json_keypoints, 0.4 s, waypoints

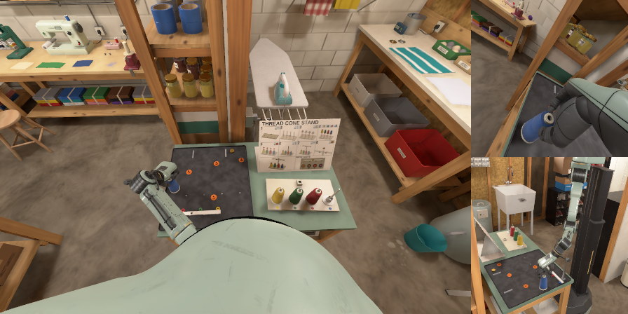R 478 429 925, 5 1 -100, 100 2 5, 19, tips 19 28 148, 20 81 150, 8 52 86, -14 49 76. Base. Head 12 54. Camera 101 15 1747, 57 12 -81, 20 -98 0
{"arm": {"points": [471.8, 427.6, 1044.9, 458.3, 428.2, 924.0, 497.3, 428.9, 926.0], "thumb": [19.5, 28.4, 148.3], "index": [20.1, 80.8, 149.8], "middle": [7.7, 52.2, 85.7], "ring": [-13.6, 48.7, 76.3]}, "base": [0.0, 0.0, 0.000], "head": [0.201, 0.949]}

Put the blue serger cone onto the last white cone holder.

{"arm": {"points": [472.7, 417.3, 1063.9, 466.8, 418.1, 943.4, 490.5, 418.3, 944.6], "thumb": [21.6, 47.8, 143.5], "index": [23.1, 62.7, 144.8], "middle": [7.8, 52.3, 79.1], "ring": [-13.6, 49.8, 71.3]}}
